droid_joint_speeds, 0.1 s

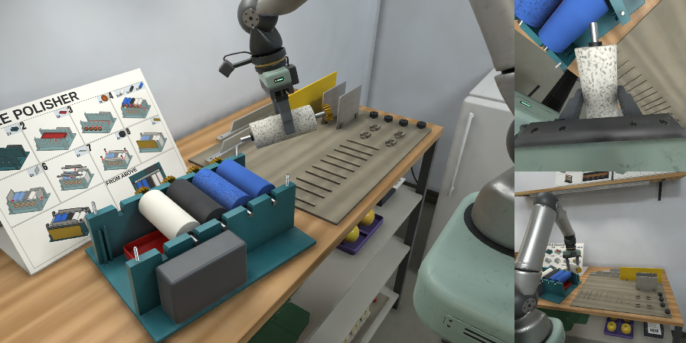R joints 16 30 26 101 -17 68 -31, 495 11 1027, -26 -9 -96, 73 -67 -14, 55. Torso joints 574. Base. Camera 35 698 1408, 53 -67 -52, -79 -61 0

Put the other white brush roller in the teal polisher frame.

[0.00, 0.00, 0.00, 0.00, 0.00, 0.00, 0.00, 0.59, 0.000, 0.000, 0.241, 0.01]
